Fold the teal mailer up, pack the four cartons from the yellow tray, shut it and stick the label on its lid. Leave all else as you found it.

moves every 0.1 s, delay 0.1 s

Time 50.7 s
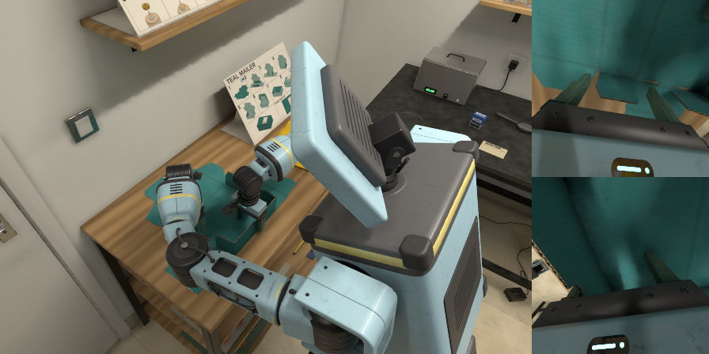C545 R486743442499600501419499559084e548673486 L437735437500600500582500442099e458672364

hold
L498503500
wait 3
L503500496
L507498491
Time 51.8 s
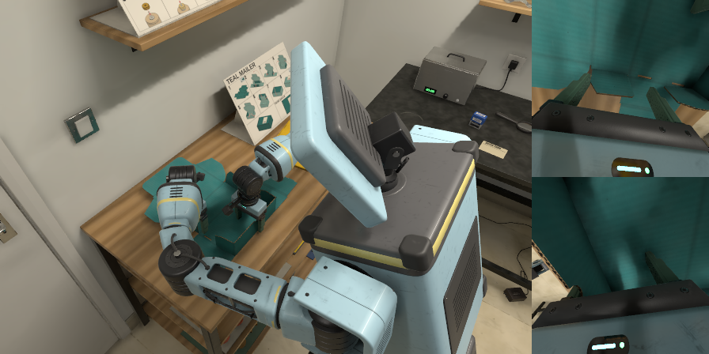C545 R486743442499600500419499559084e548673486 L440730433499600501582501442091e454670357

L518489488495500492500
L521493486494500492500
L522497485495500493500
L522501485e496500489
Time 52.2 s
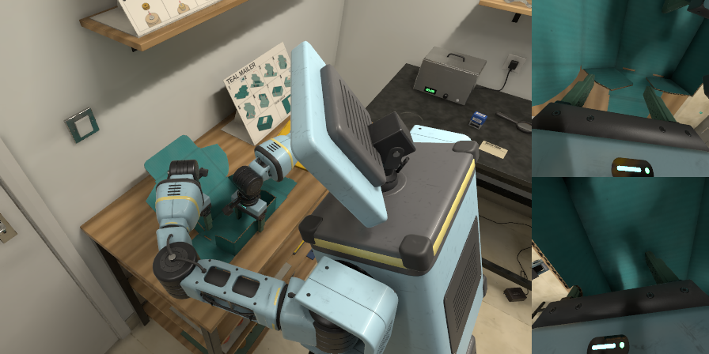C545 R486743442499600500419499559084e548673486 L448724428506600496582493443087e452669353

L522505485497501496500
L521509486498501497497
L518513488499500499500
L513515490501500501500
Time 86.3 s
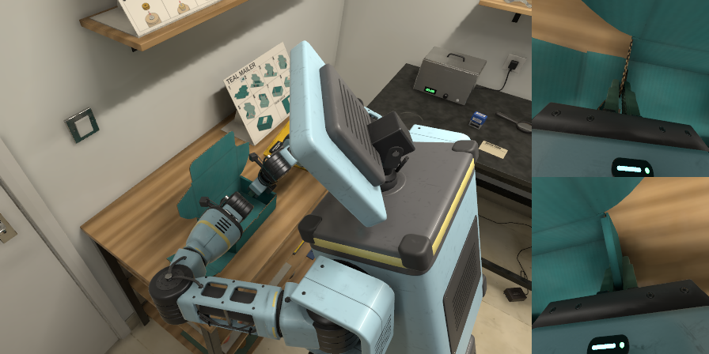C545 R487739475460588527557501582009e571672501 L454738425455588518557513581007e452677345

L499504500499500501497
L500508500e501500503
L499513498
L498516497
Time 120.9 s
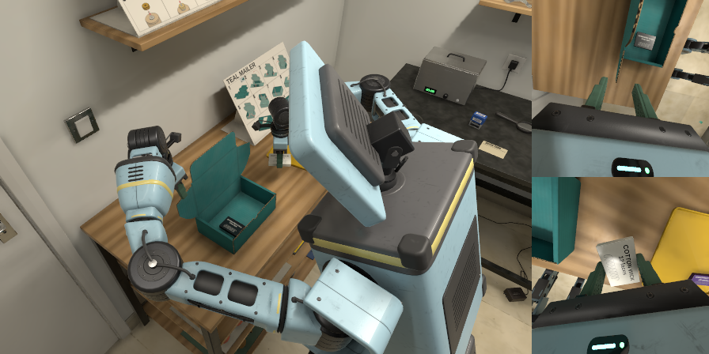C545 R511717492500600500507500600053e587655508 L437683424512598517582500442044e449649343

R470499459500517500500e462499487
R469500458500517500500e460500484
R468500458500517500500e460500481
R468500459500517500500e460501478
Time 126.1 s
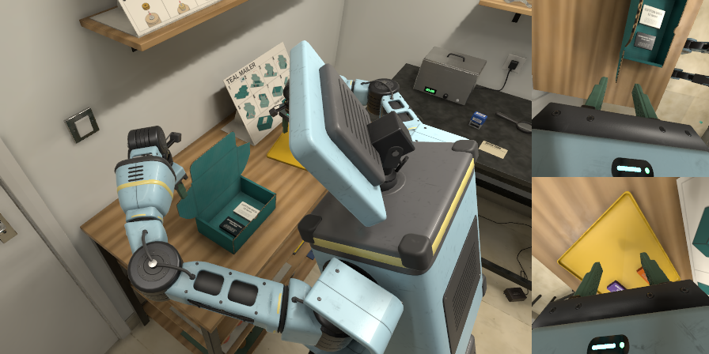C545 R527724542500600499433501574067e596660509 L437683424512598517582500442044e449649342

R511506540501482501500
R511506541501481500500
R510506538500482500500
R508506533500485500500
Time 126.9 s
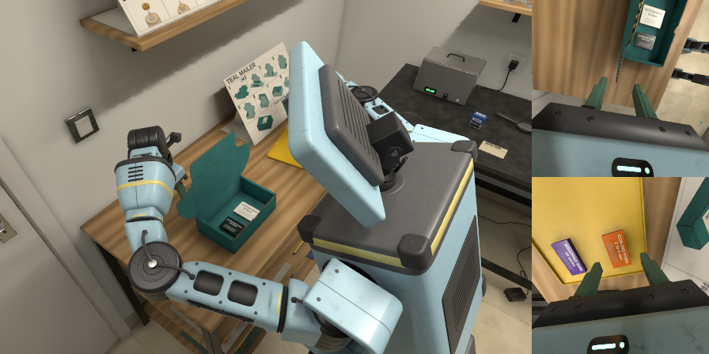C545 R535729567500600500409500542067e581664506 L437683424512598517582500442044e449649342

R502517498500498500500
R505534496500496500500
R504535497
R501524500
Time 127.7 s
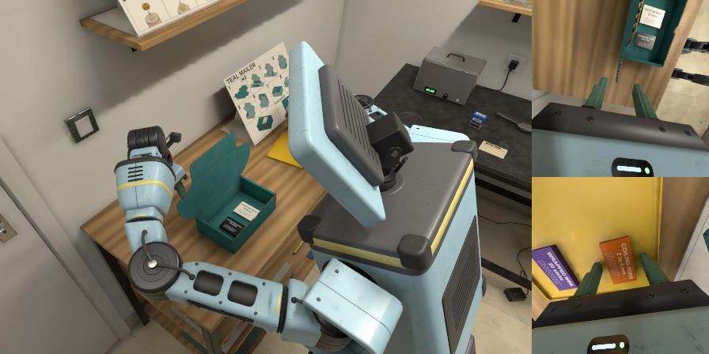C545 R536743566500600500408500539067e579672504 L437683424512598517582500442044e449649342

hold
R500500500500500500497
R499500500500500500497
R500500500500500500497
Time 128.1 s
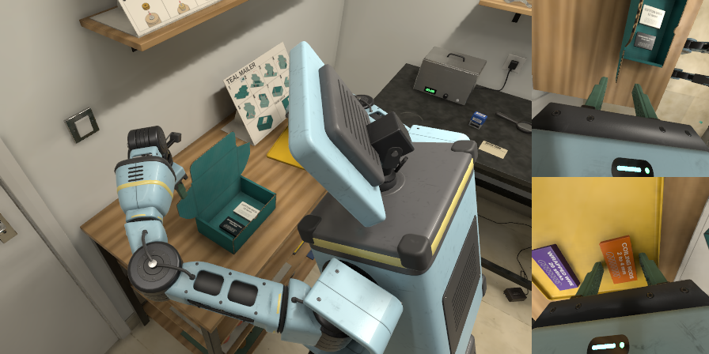C545 R536743566500600500408500539061e579672504 L437683424512598517582500442044e449649342

R500500500500500500497
R500500500500500500497
R500500500500500500497
R500500500500500500497
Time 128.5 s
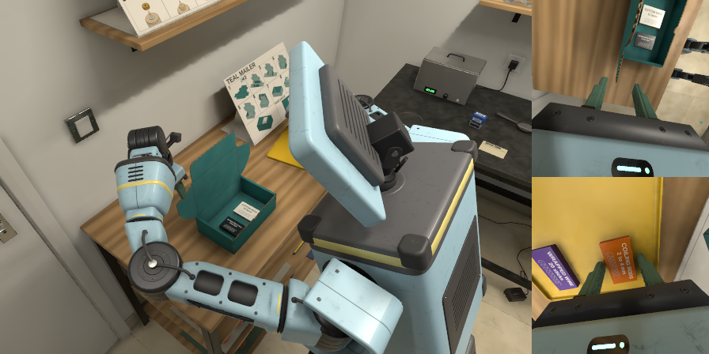C545 R536743566500600500408500539055e579672504 L437683424512598517582500442044e449649342

R500500500500500500497
R500500500500500500497
R500500500500500500497
R500500500500500500497
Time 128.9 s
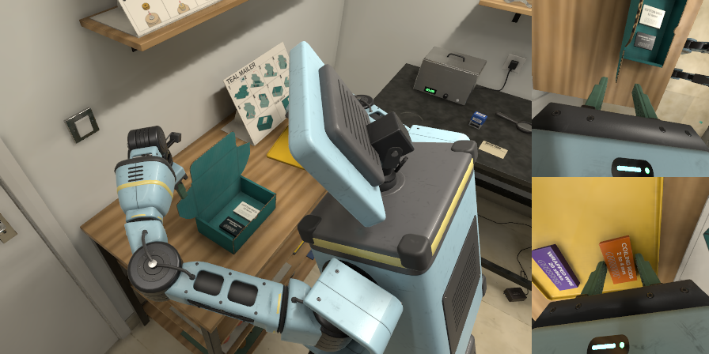C545 R536743566500600500408500539049e579672504 L437683424512598517582500442044e449649342

R500500500500500500497
R500500500500500500497
R500500500500500500497
R500500500500500500497
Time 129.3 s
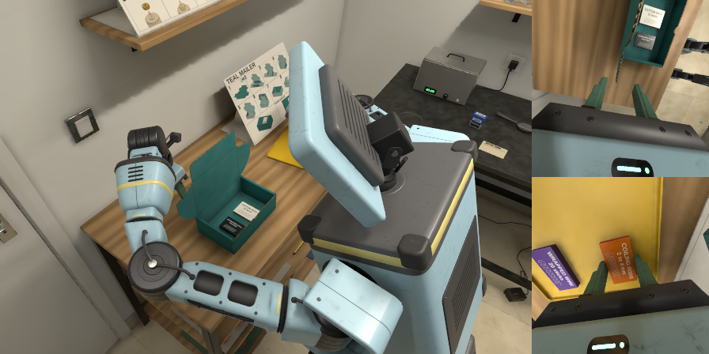C545 R536743566500600500408500539044e579672504 L437683424512598517582500442044e449649342

hold
R500500500500500500497
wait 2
R500478497500505500500
R498459493500510500500e524473510
R495461482500514500500e528473509
R491477469500517500500e528482507
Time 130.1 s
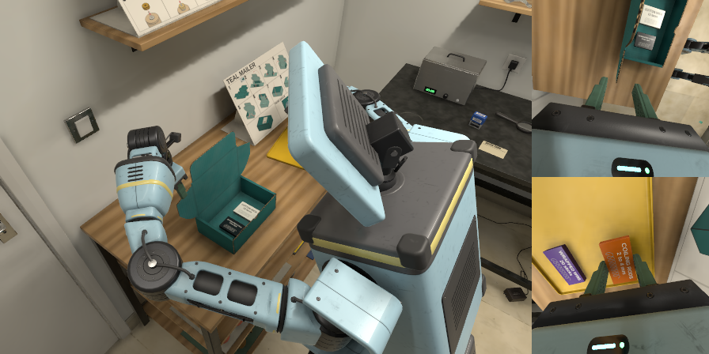C545 R535732564500600500412499548044e588663508 L437683424512598517582500442044e449648342

R489487461500518500500
R487490458500518500500
R487492456499519500500
R487492456499519500500
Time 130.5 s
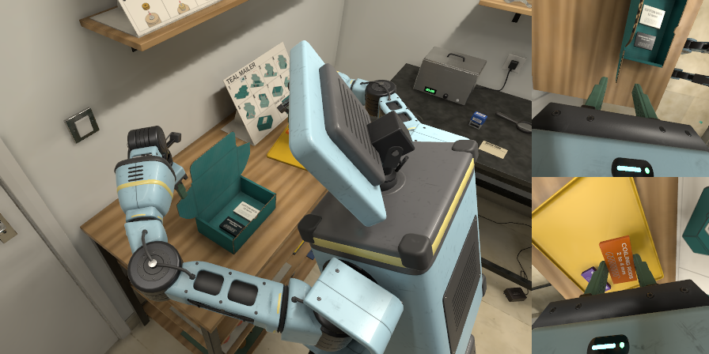C545 R530726547500600501428499569044e598660509 L437683424512598517582500442044e449649342

R486491456500519500500
R486491457500518500500e499493501
R486492457499518500500e497492500
R486492457499518500500
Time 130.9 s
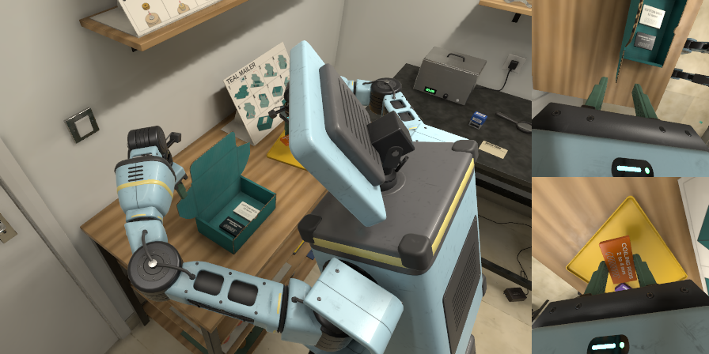C545 R524722528500600501450499587044e599657509 L437683424512598517582500442044e449649342

R486491457500519500500
R487493456500519500500
R486492457500518500500
R485492456499518500500e483495498
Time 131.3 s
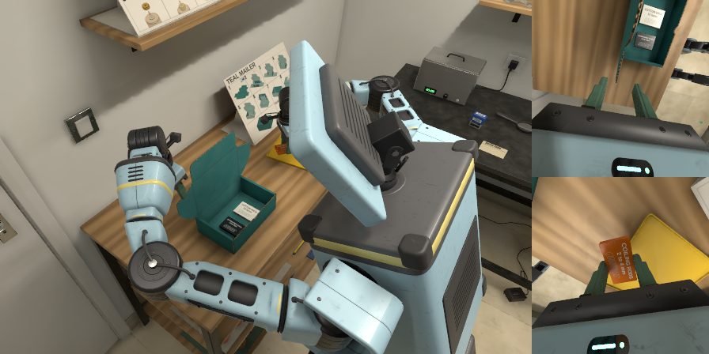C545 R518719509500600501476499597044e594656509 L437683424512598517582500442044e449649342

R482493455499519500500e476494496
R478494454500518500500e473496495
R474496455500517500500e466498492
R472499456500516500500e462500489
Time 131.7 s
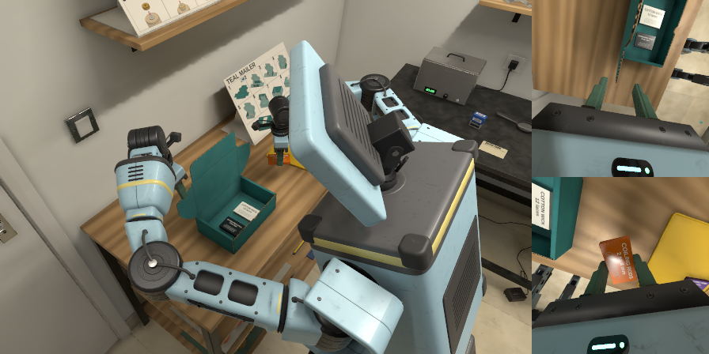C545 R511716492499600500500500600044e587654508 L437683424512598517582500442044e449648342

R469499457500514500500e460499486
R469501457500514500500e458500483
R468500457500514500500e458500480
R468499458500514501500e459500477
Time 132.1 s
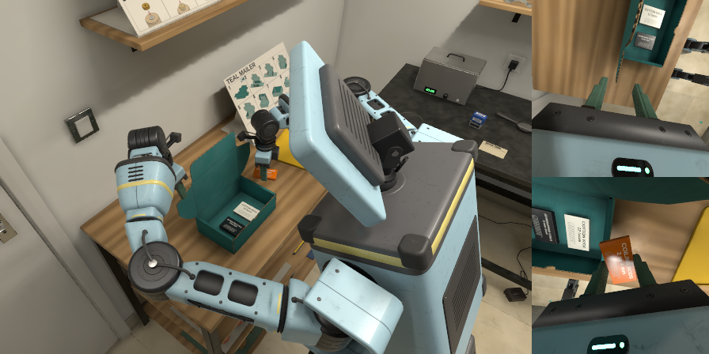C545 R496716471500600500525500597044e564654500 L437683424512598517582500442044e449649343

R468500457500514501500e461501475
R468500457500513501500e462501472
R468500457500513500500e463501469
R469501459500513500500e464501466
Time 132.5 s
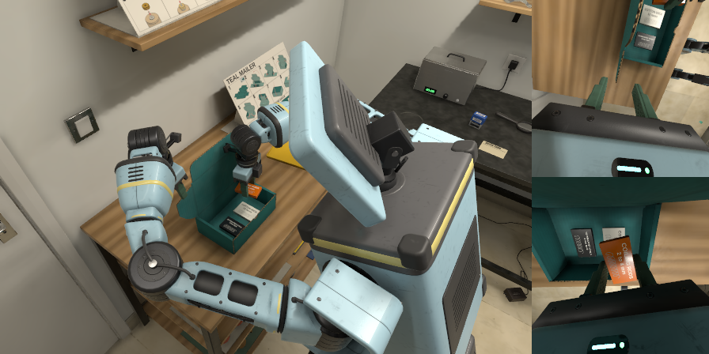C545 R482716452500600500544500590044e547654487 L437683424512598517582500442044e449649342

R474513465500512501500
R480526473500509501500
R489541485
R496547495500501501500
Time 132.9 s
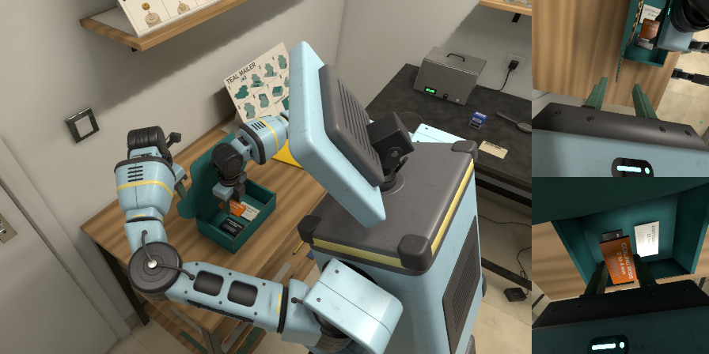C545 R471724438501600500558500582044e537661476 L437683423512598517582500442044e449649342

R500541500
R501528501e499512497
R501514500
R500504500
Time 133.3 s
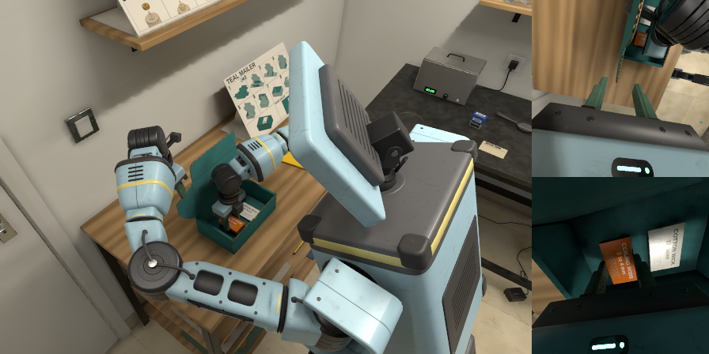C545 R471739438500600500558500581044e537667475 L437683424512598517582500442044e449649342

R500501500
hold
R500500500500500500515
hold
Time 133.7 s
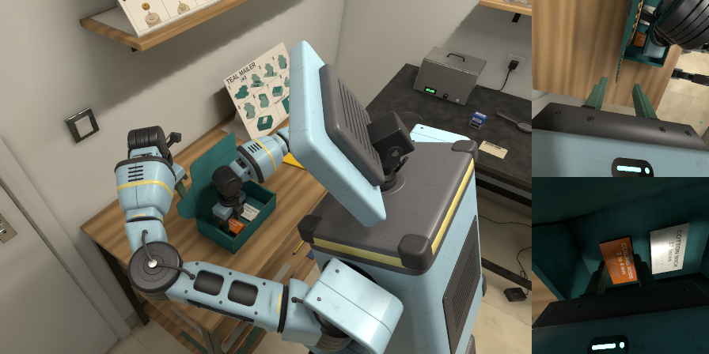C545 R471739438499600500558500581045e537668475 L437683424512598517582500442044e449649342

hold
hold
R500498500
R500480500
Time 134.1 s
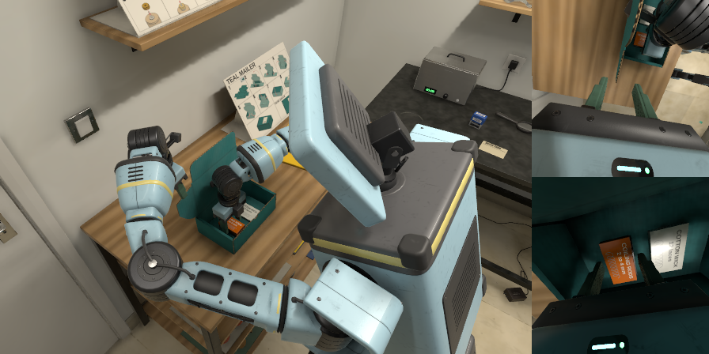C545 R471739438500600500558500581059e537667475 L437683424512598517582500442044e449649342

R500459501
R502448503
R506451508500498499500e506472510
R515467521500493499500
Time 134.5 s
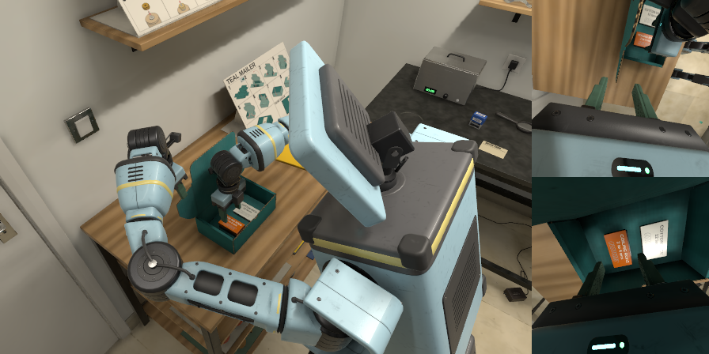C545 R472720439499600500557500582059e539657478 L437683423512598517582500442044e449649342

R525485534500489499500
R531496542500487500500
R532500543500487500500e536497532
R532501542499487499500e538497529
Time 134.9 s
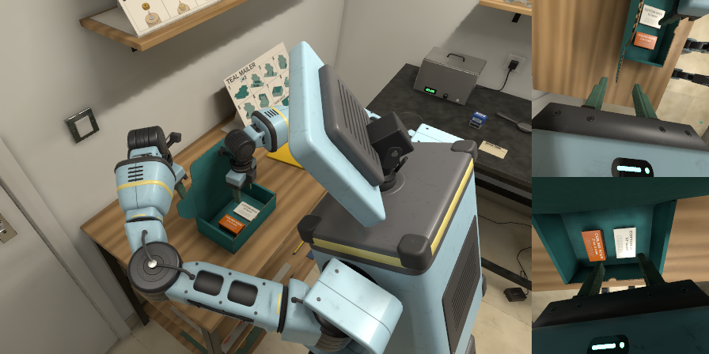C545 R485716456499600500541500591059e553655492 L437683424512598517582500442044e449649342

R531500542499487499500
R531500542500487499500
R532501543500486499500
R532500543500486500500
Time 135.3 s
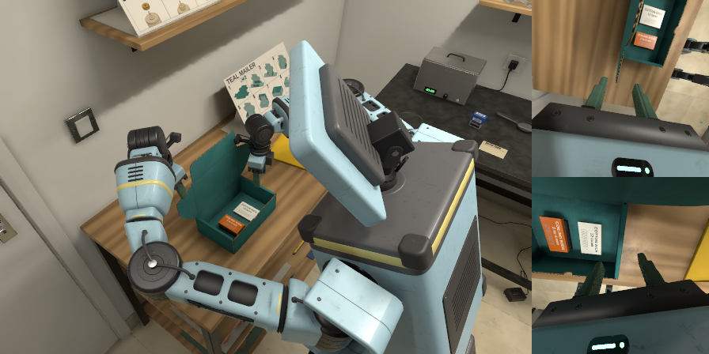C545 R498716474500600500522500598059e570655502 L437683424512598517582500442044e449649342

R532500542500487500500e540498515
R531501541500486500500e539497512
R531502542500484500500e539500510
R531505540500483499500e535502507
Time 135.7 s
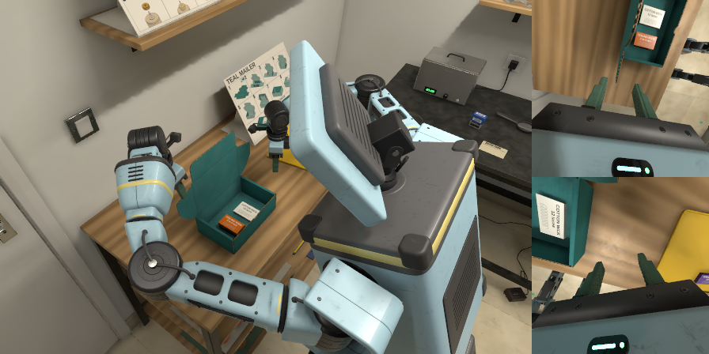C545 R512716493499600500500500600059e588655508 L437683424512598517582500442044e449649342

R529506537500482499500
R527506535500482500500
R527508533499482500500
R526507532500482500500
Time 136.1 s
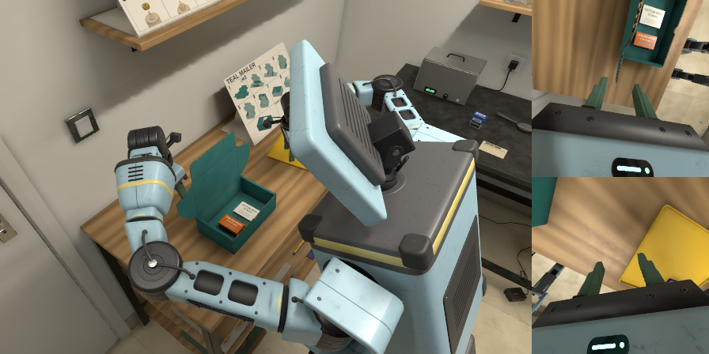C545 R525719508499600500473500596059e602656509 L437683424512598517582500442044e449648342

R525507532500482500500
R525507532500481500500
R526507533500481500500
R526507533500482500500e518499499
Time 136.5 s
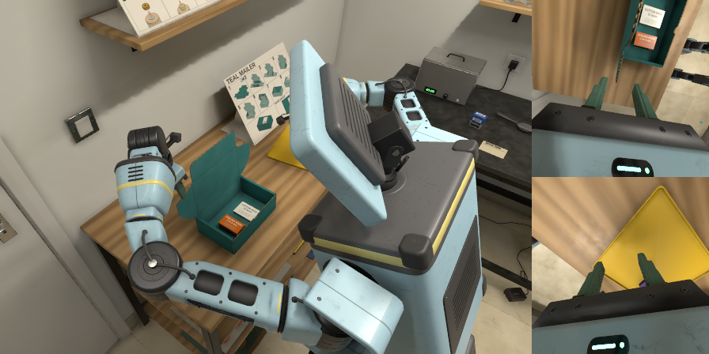C545 R536722522500600500447500585059e612658509 L437683424512598517582500442044e449648342

R526508532500482500500
R526507532500482500500
R525506532500482500503
R526508532500482500500
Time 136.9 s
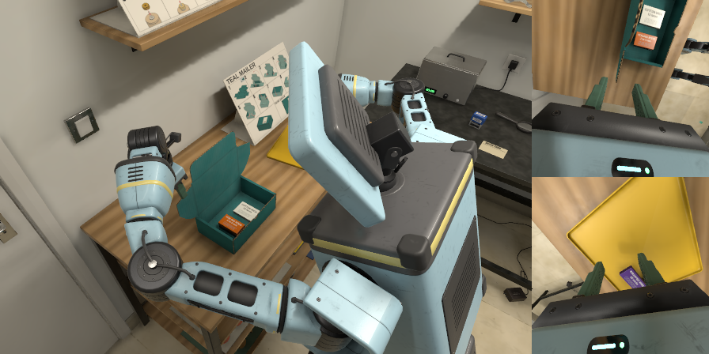C545 R548725536500600500426500568062e619659508 L437683424512598517582500442044e449649342

R525508532500481500500
R526507533500481500500
R525506531501483500500
R516504520501489500500e503498499
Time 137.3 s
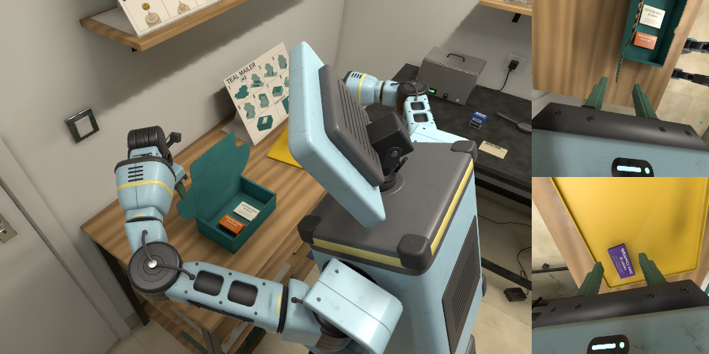C545 R557728549500600499412500548062e621660508 L437683424512598517582500442044e449649342

hold
hold
hold
R501517502500498500500
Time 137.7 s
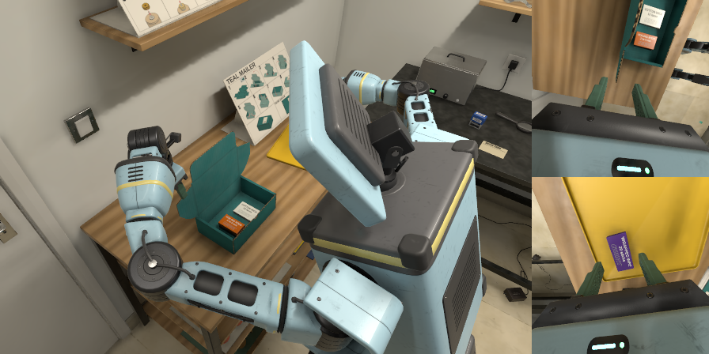C545 R560729552500600500409500542062e622659507 L437683423512598517582500442044e449649342

R502534505500497500500
R502535504500498500500
R500524501
R500513499
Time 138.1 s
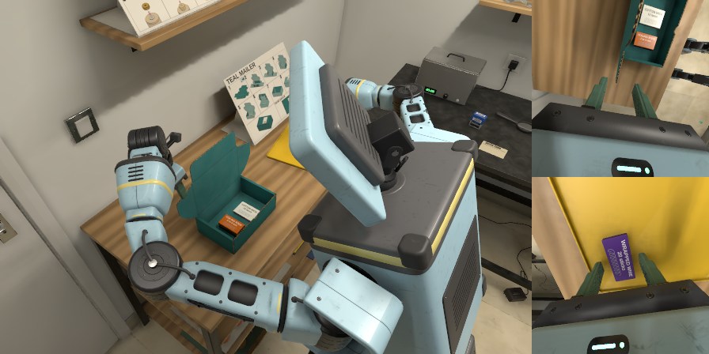C545 R561741553500600500408500539062e619663508 L437683424512598517582500442044e449649342

hold
hold
R500500501500500500497
hold
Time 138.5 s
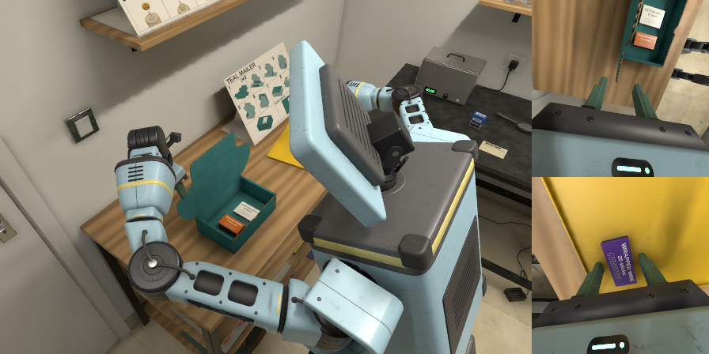C545 R561743553500600500408500539059e619664508 L437683424512598517582500442044e449649342

R500500500500500500497
hold
R500499500500500500497
hold
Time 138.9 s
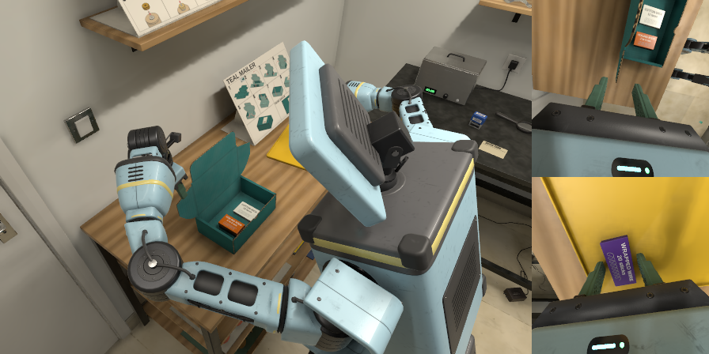C545 R561743553500600500408500539053e619664508 L437683424512598517582500442044e449649342

R500500500500500500497
hold
R500500500500500500497
hold
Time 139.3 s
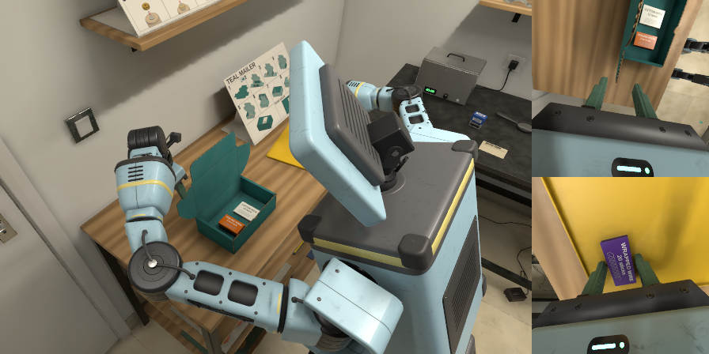C545 R561743553500600500408500539047e619664508 L437683424512598517582500442044e449649342

R500500500500500500497
hold
R500500500500500500497
hold
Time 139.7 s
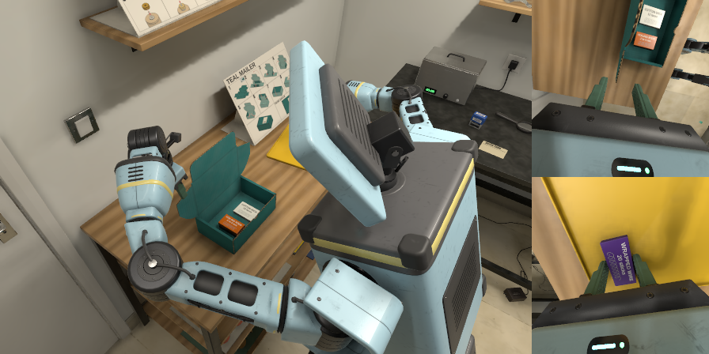C545 R561743553500600500408500539041e619664508 L437683424512598517582500442044e449649342

R500500500500500500497
hold
R500500500500500500497
hold
R500500500500500500497
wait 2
R498478497500505500500
